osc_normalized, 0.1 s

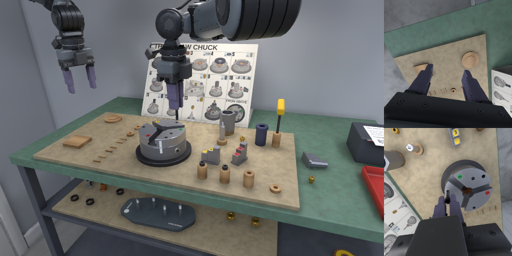R 305 -15 144, 0 0 -100, -99 15 0, 12. L 330 331 159, 0 0 -100, 91 -40 0, 62. Base. Camera -302 -285 382, 85 31 -43, 33 -94 -2

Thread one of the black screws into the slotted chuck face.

[0.001, 0.002, -0.012, 0.000, 0.000, 0.000, 1.00, 0.000, 0.000, 0.000, 0.000, 0.000, 0.000, -0.32, 0.000, 0.000, 0.000]
